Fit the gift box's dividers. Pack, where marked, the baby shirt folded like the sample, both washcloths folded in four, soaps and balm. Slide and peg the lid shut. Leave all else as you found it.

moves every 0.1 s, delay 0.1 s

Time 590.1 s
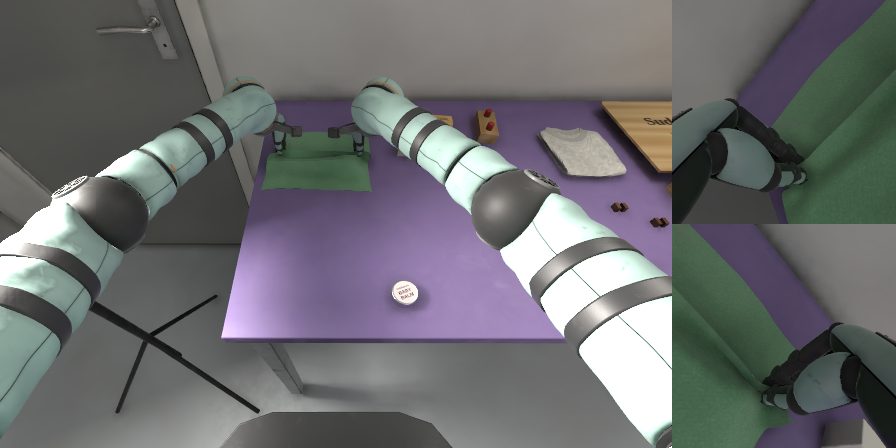C554 R514617389500600500496500600000t514533605i519542606m507542606e552567301 L467617390500600501494501400000t513469606i518459605m504460606e431569301 E500545

R502475491 L499475491
R502476491 L499475491
R502476490 L499476490
R502476490 L499476489500500500500
R501476489499499500500 L499475488
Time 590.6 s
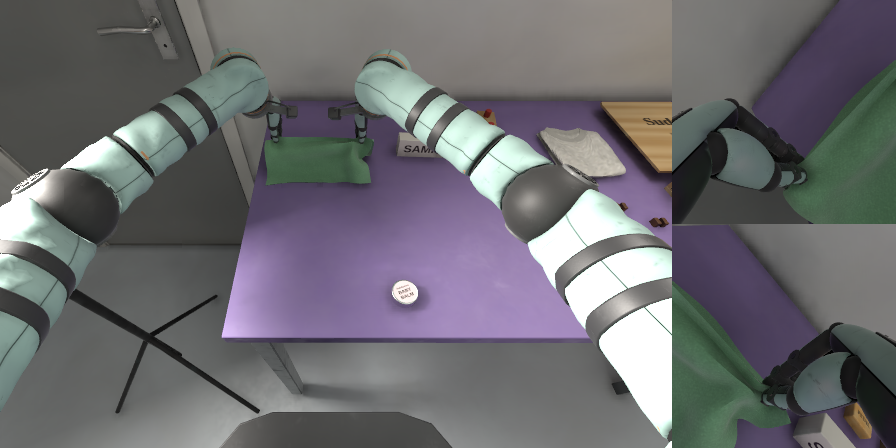C554 R514606385500600500496500600000t514533605i519542606m507542606e559566301 L467606387500600500493500400000t513469606i518459605m504460606e425566300 E500545

R501475489 L499476488
R501477491 L499478489
R502480492 L499480491
R501485493e504492501 L499484493
R501489495 L499489494
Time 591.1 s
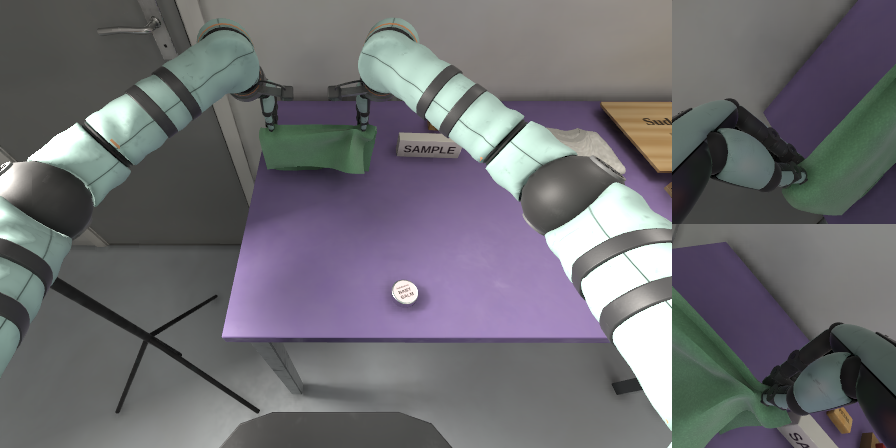C554 R514594381500600500495500600000t514533605i519542606m507542606e564562302 L467594381500600500493500400000t513469606i518458605m504460606e419562300 E500545

R502493496 L499494496
L499497498
R501498499
hold
hold
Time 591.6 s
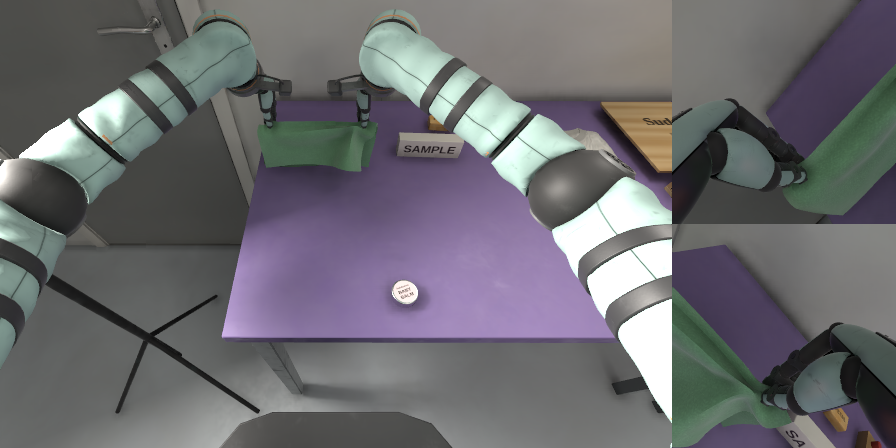C554 R514593380500600499495501600000t514533605i519542606m507542606e565561302 L467593381500600500493500400000t513468606i518458605m504460606e419561300 E500545

hold
Rt503530485
hold
hold
hold
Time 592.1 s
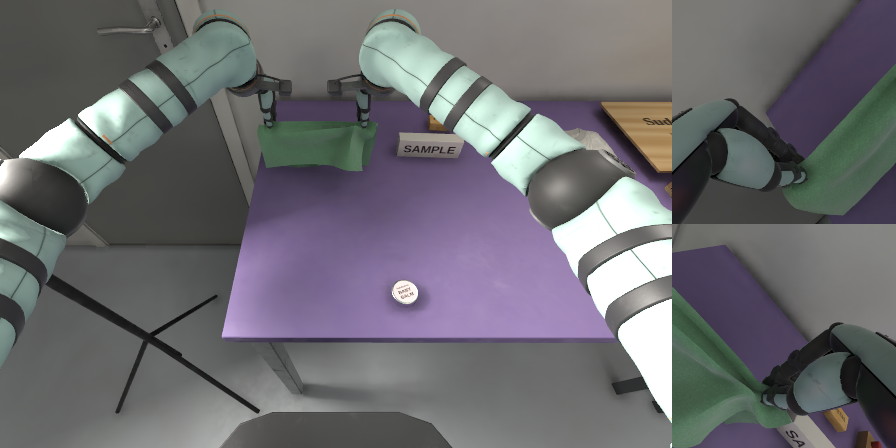C554 R514593380500600499495501600000t514533605i519542606m507542606e565561302 L467593381500600500493500400000t513468606i518458605m504460606e419561300 E500545

hold
hold
hold
hold
hold
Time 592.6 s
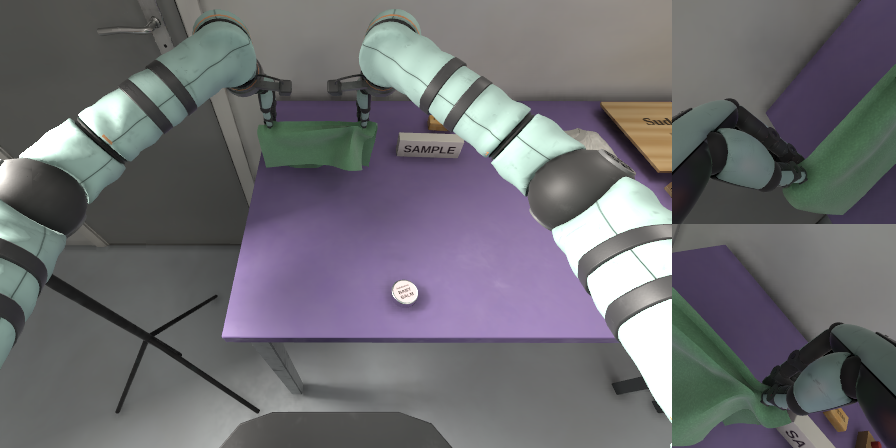C554 R514593380500600499495501600000t514533605i519542606m507542606e565561302 L467593381500600500493500400000t513468606i518458605m504460606e419561300 E500545

hold
hold
hold
hold
hold
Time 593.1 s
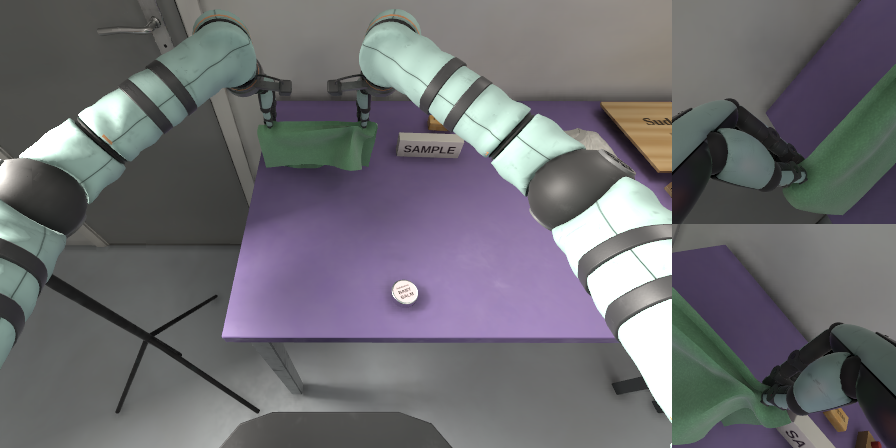C554 R514593380500600499495501600000t514533605i519542606m507542606e565561302 L467593381500600500493500400000t513468606i518458605m504460606e419561300 E500545

hold
hold
hold
hold
hold
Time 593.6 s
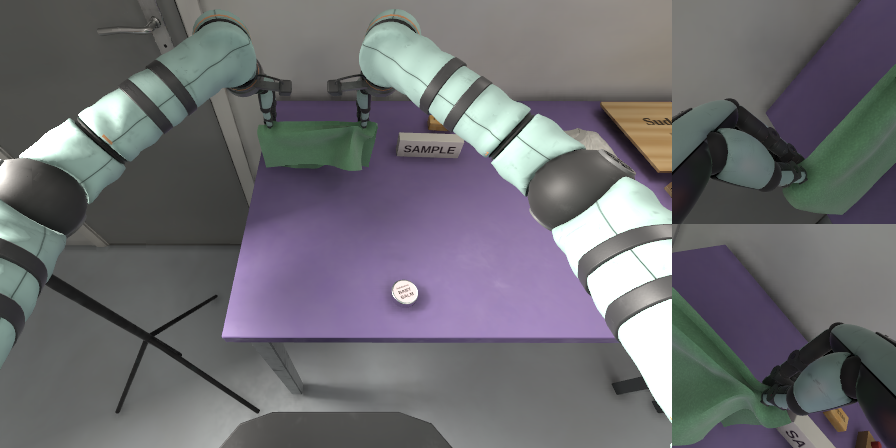C554 R514593380500600499495501600000t514533605i519542606m507542606e565561302 L467593381500600500493500400000t513468606i518458605m504460606e419561300 E500545

hold
hold
hold
hold
hold
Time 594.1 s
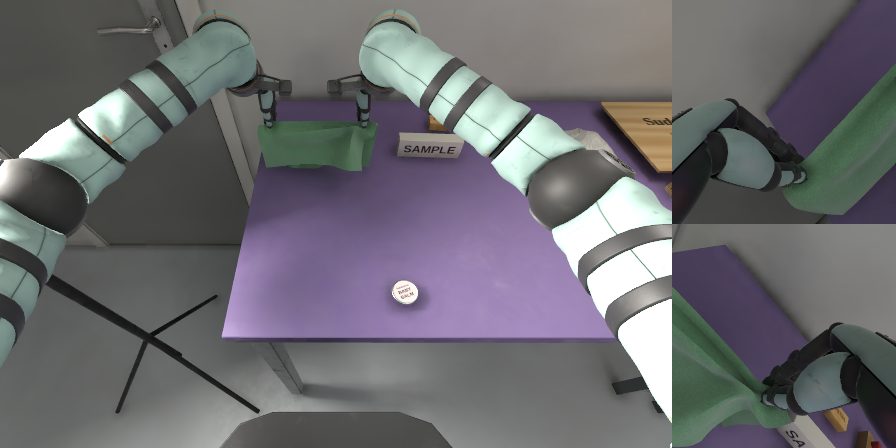C554 R514593380500600499495501600000t514533605i519542606m507542606e565561302 L467593381500600500493500400000t513468606i518458605m504460606e419561300 E500545

hold
hold
hold
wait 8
R501498493 L499499493
R501498486 L499498487e491499497
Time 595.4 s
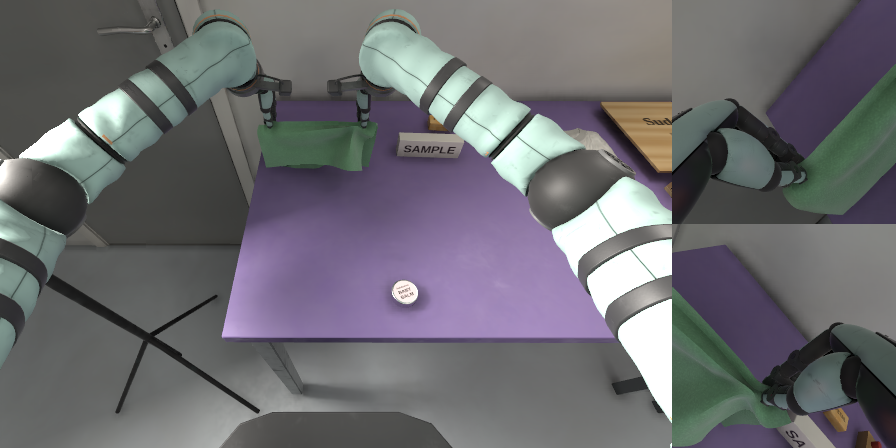C554 R514593380500600499495501600000t514533605i519542606m507542606e566562302 L467593380500600500493500400000t513468606i518458605m504460606e418562300 E500545

R501497480 L499497480
R501497475 L500497474
R501496471 L500497471
R500496467 L500497468
R500496467500501500500 L500497467499499500500
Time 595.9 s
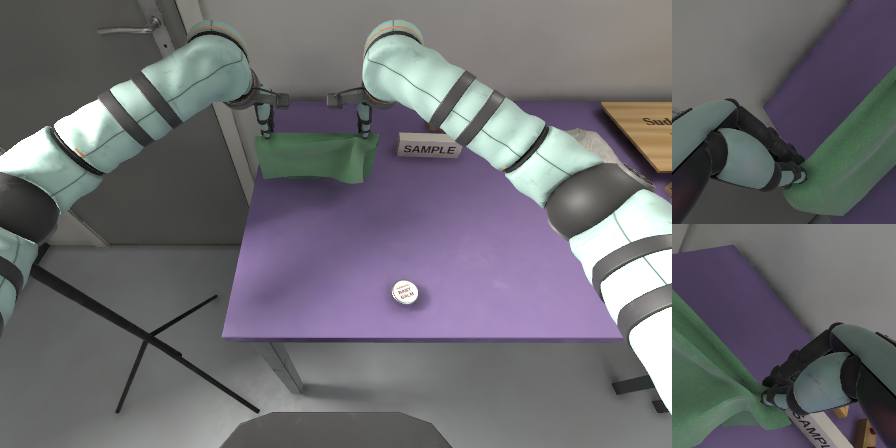C554 R514592368500600500495500600000t514533605i519542606m507542606e574565300 L467592368500600501493501400000t513468606i518458605m504460606e408562296 E500545

R500497467 L500497466
R500497467 L501497466
R500497466 L501497467
R500498466 L500498467
R500499467 L500499466
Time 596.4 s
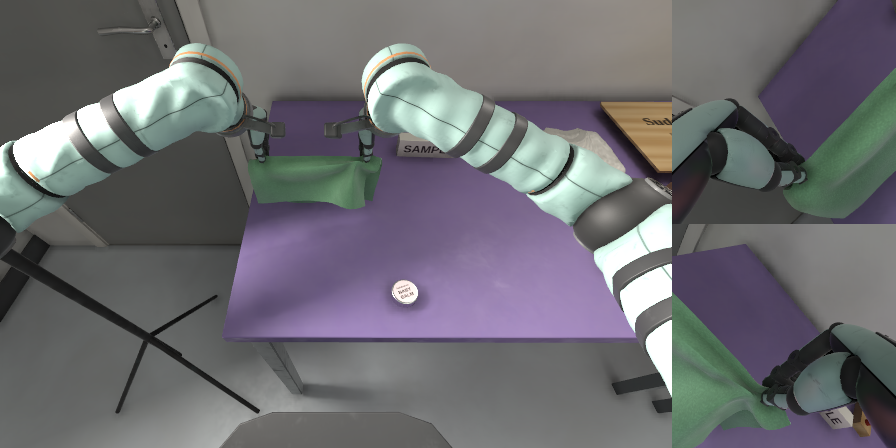C554 R513591350500600501496499600000t514533605i519542606m507542606e581568297 L467591350500600500494500400000t513468606i518458605m504460606e400562291 E500545

R500500466 L501499466
R500500466 L500500466
R500500467 L500501467
R500500467 L501501467
R500500469 L500500469
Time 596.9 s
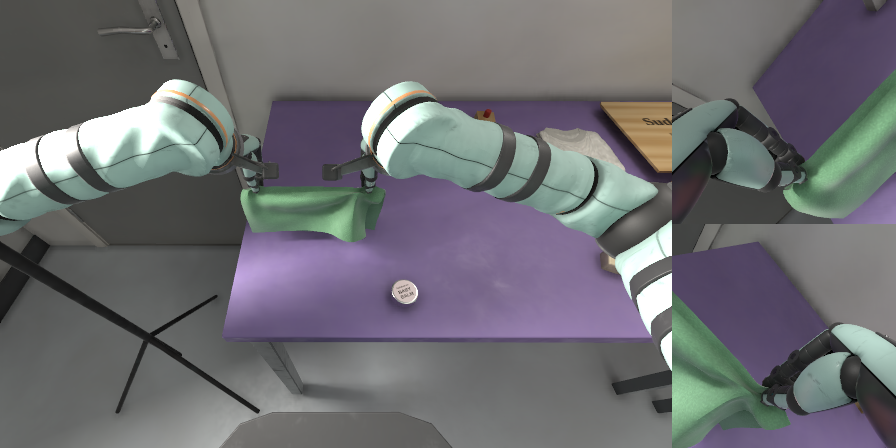C554 R513591334500600501496499600000t514533605i519542606m507542606e585567296 L467591334500600500494500400000t513468606i518458605m504460606e395560288 E500545

R500500473 L500500473
R500500479 L500500479
R500499485 L501499485
R501499492 L501499491
hold
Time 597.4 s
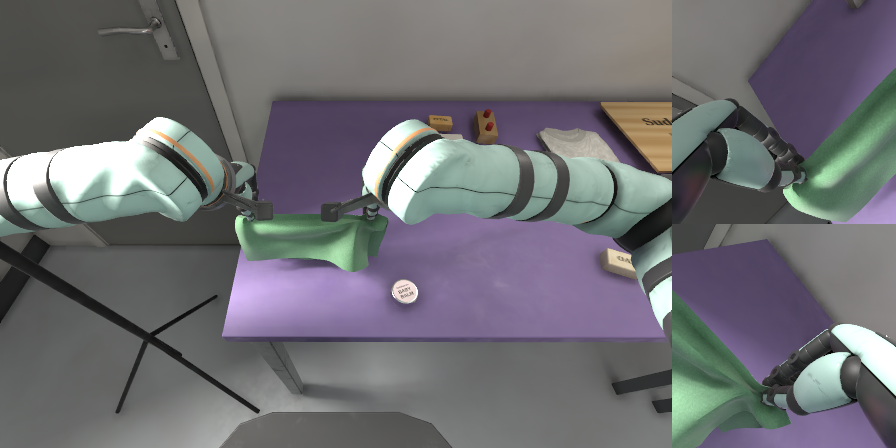C554 R513592321500600500496500600000t514533605i519542606m507542606e587564297 L467592322500600500494500400000t513468606i518458605m504460606e392558287 E500545

hold
hold
R500498498
hold
L500499500
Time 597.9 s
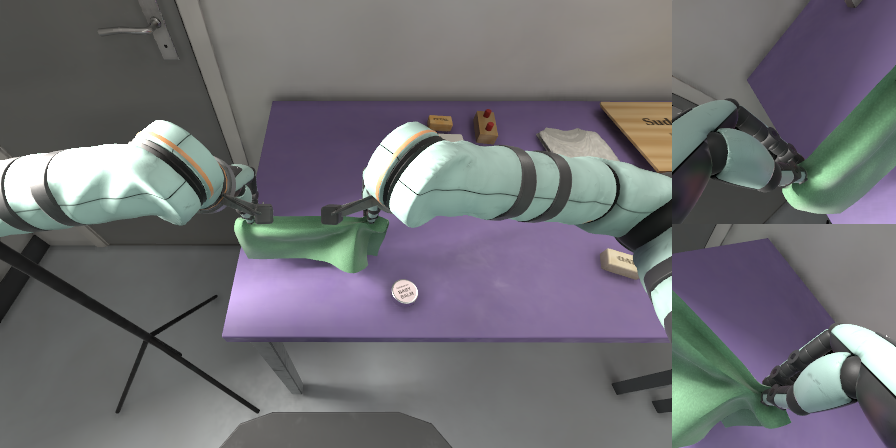C554 R513592321500600500496500600000t514533605i519542606m507542606e587563297 L467592321500600500494500400000t513468606i518458605m504460606e392558286 E500545

hold
hold
hold
hold
hold
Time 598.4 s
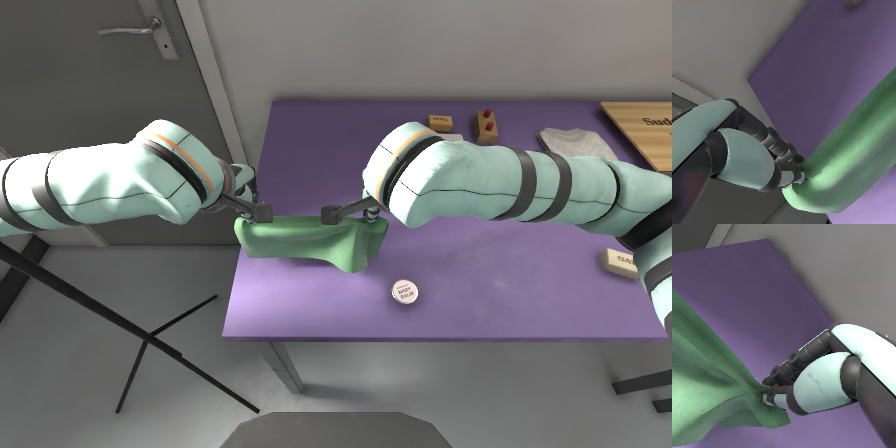C554 R513592321500600500496500600000t514533605i519542606m507542606e587563297 L467592321500600500494500400000t513468606i518458605m504460606e392558286 E500545

hold
hold
hold
hold
hold
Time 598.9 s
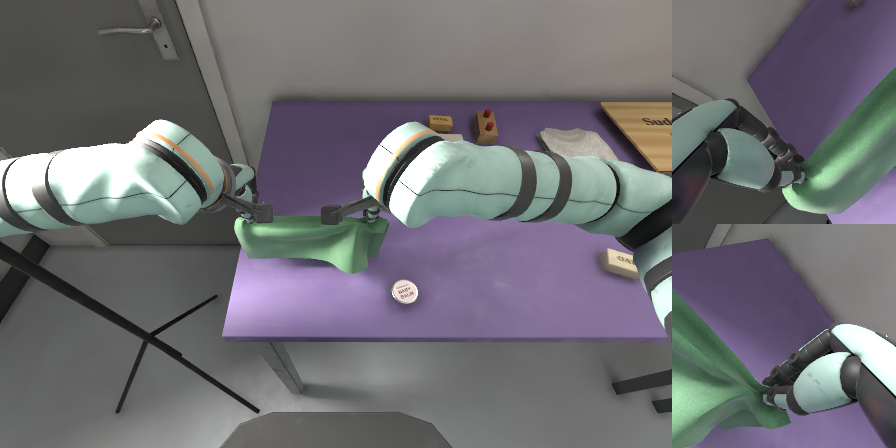C554 R513592321500600500496500600000t514533605i519542606m507542606e587563297 L467592321500600500494500400000t513468606i518458605m504460606e392558286 E500545

hold
hold
hold
hold
hold
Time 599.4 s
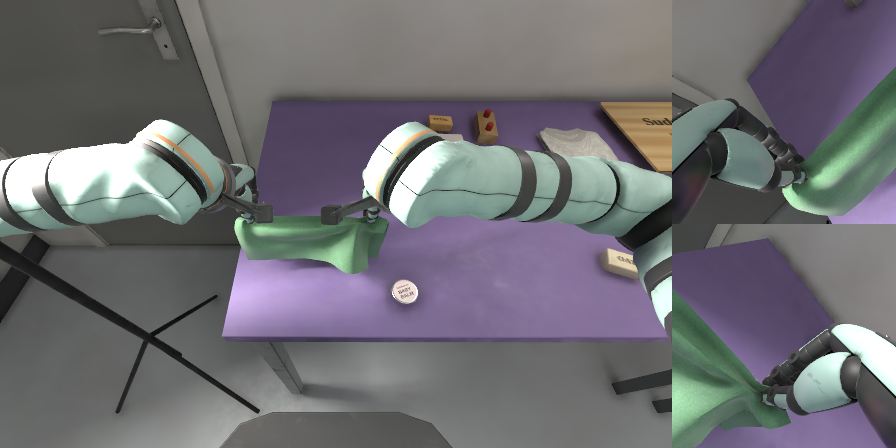C554 R513592321500600500496500600000t514533605i519542606m507542606e587563297 L467592321500600500494500400000t513468606i518458605m504460606e392558286 E500545

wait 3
R500502502 L501502502
R500505505 L501505505
R500509508 L500509508
R500512511500499501500 L500511511501500500500
R500512515 L501512515
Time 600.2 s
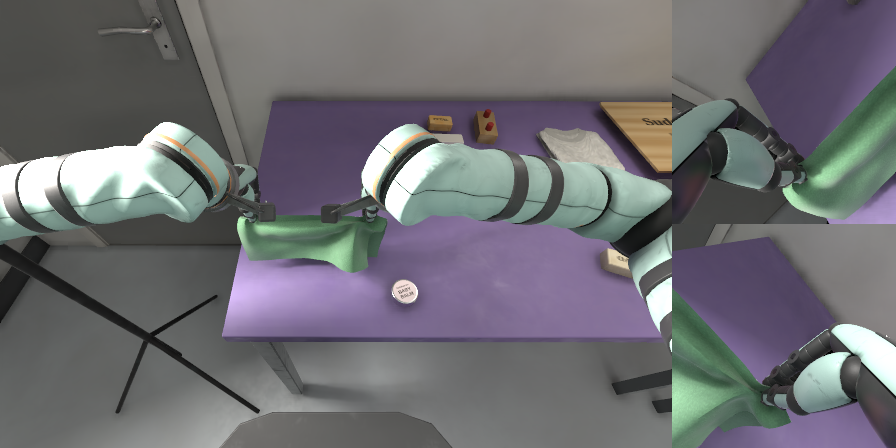C554 R513596324500600500496500600000t514533605i519542606m507542606e587568295 L467596325500600499494499400000t513468606i518458605m504460606e393562286 E500545

R501511518e497517495 L501510518
R500509520 L500508520
R500507522 L500506522
R501506522 L500506522
R500505522 L501506522
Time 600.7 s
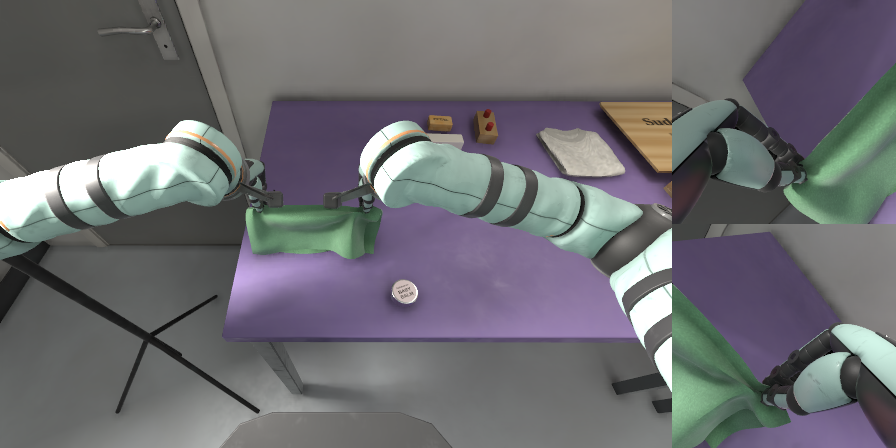C554 R513601334500600499495501600000t514533605i519542606m507542606e585574294 L467601335500600500494500400000t513468606i518458605m504460606e395566287 E500545

R500505522 L501506522
R501506521 L500506521500501500500
R500508521499500500500 L500508521499500500500
R500510521498500500500 L501509520498500500500
R501511520498500500500 L500510520498500500500
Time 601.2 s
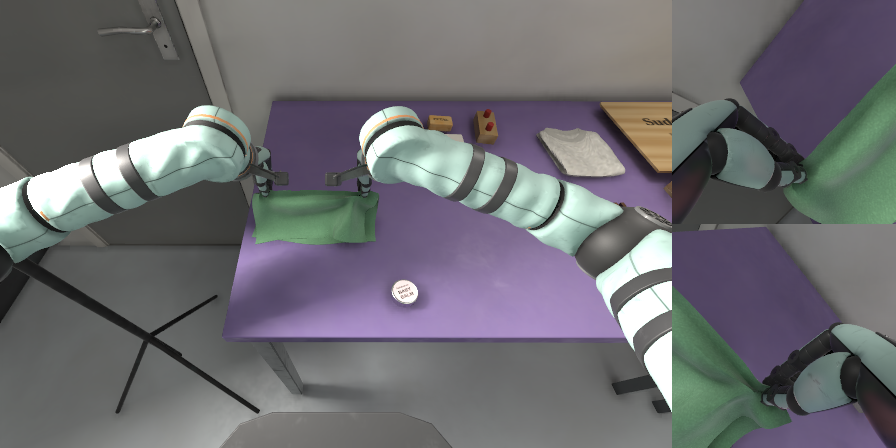C554 R513607348500600498495502600000t514533605i519542606m507542606e581575295 L467607349500600498494498400000t513468606i518458605m504460606e401569290 E500545

R500512519497500500500 L500511519497500500500
R500513517496500500500 L500513517496500500500
R500515515496500501500 L500515516496500500500
R501515514497500501500 L501515514497500500500
R501513512497500500500 L501514511497500500500
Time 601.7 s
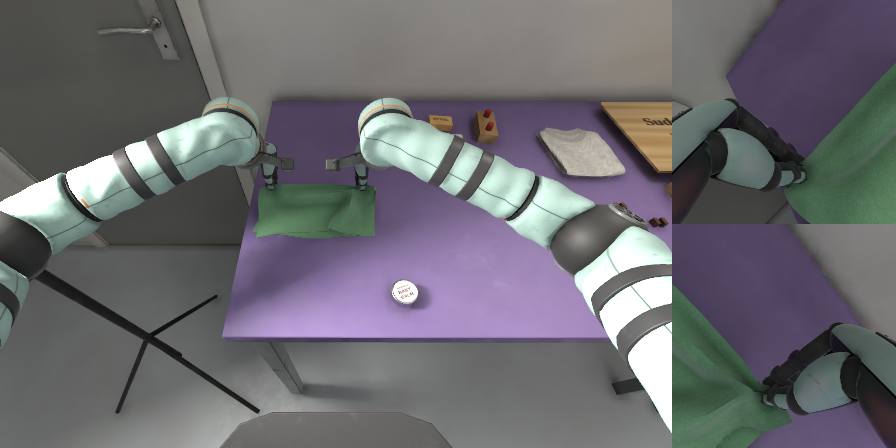C554 R513615358499600490495510599000t514533605i519542606m507542606e575576296 L467615359500600490494490401000t513468606i518458605m505460606e408572293 E500545

R501510508497500500500 L500510508497500500500
R500507505498500500500 L500506505
L500502502500500500500
R500499500
hold
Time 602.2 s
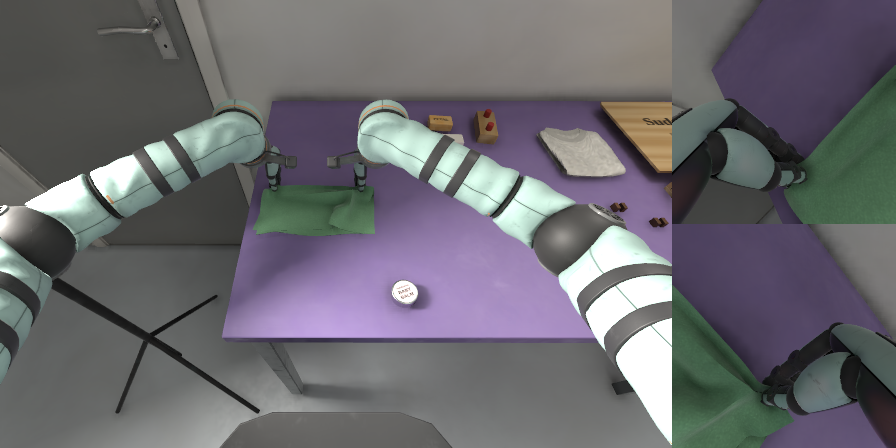C554 R513620362500599486495514599000t514533605i519542606m507542606e572577296 L467620362500599487494487401000t513468606i518458605m505460606e411573294 E500545

hold
hold
hold
Ri496480490m497491495 Lt503470485m500510494
Rt501521490i497488494m497496496 Lt502479490i498512494m499504496
Rt500502497i499503499m499507499 Lt500497497i500496500m499491499
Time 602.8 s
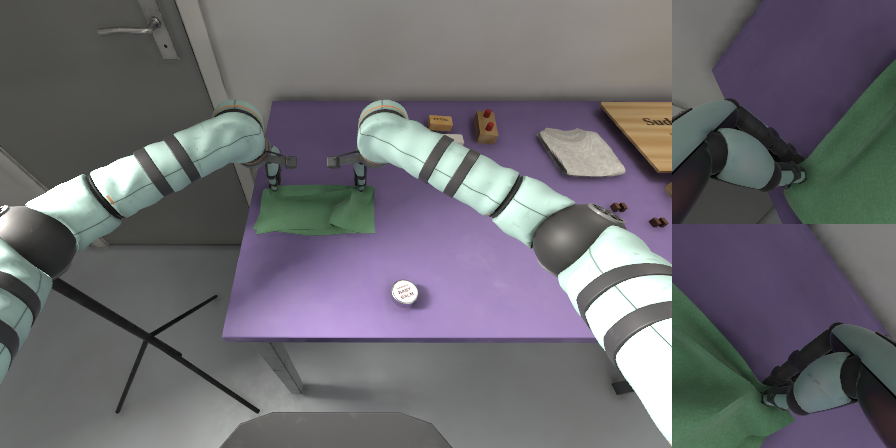C554 R513620362500599486495514599000t512533605i518542606m502542605e572577297 L467620362500599487494487401000t513467605i519458605m503461606e411573294 E500545

Rt500489499i500514500m501512500 Lt499510499i499490499m500480501
Rt500486500i499518501m501514500 Lt499513500i497484500m501482501
Rt500486501i499515500m500512501 Lt500514500i498484499m501487500
Rt500493500i499506499m500507500 Lt500507500i499491500m500496499
Rt500498500i500500499m500503500 Lt500502500i500497500
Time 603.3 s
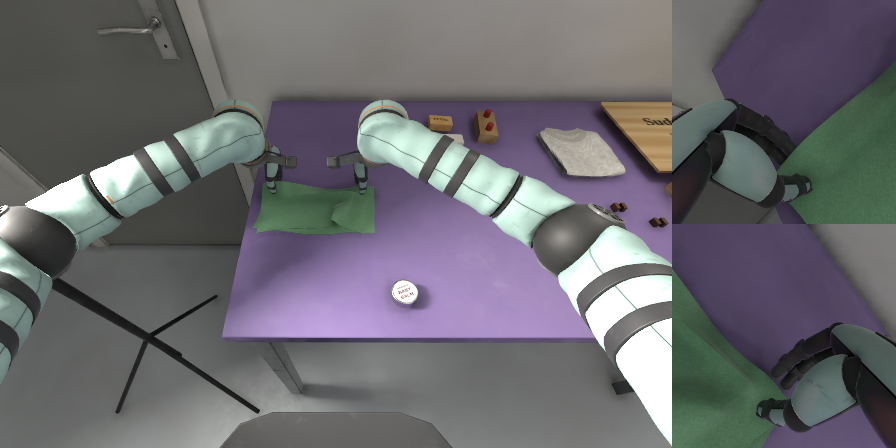C554 R513620362500599486495514599025t512520605i518559605m504558605e572577297 L467620362500599487494487401026t513480604i518441605m504441605e411573294 E500545

hold
hold
Li500501500
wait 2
R500494498501500500500 L501494499
R500488498502501500500 L501489498502500500500
R501483496503501500500 L500484495503500500500
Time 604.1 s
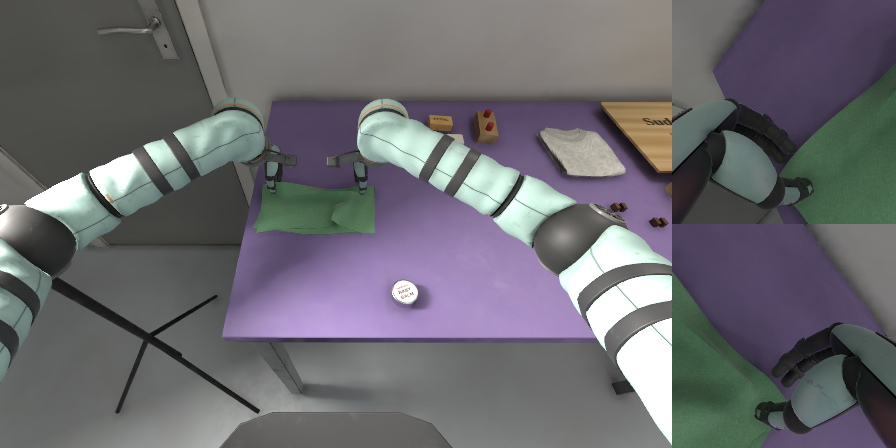C554 R513618362500599488496512599025t512520604i518558605m504558605e572576297 L467618362500599488494488401025t513480605i518442605m503441605e410572294 E500545

R500481491504500500500 L500481491504500500500
R499486483505500499500 L500486483505500500500
R497493475505500500500 L500493475504500500500
R497497472504500500500 L500498472504500500500
R497501472503500500500 L500500473504500500500
